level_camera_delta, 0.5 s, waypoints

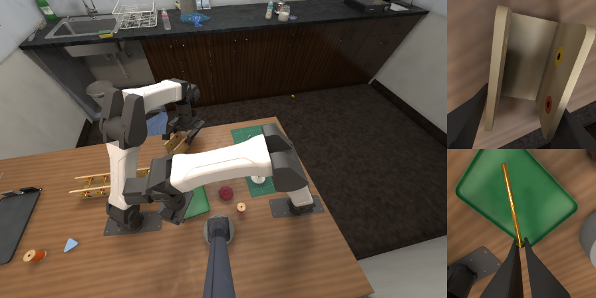R -129 555 180, -7 100 -4, 95 6 -30, 9. L -189 596 468, -4 100 -1, -84 -2 54, 75. Camera 634, 0 82 57, 100 0 0

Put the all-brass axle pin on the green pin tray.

R496540497501503499491 L499478493498498500500
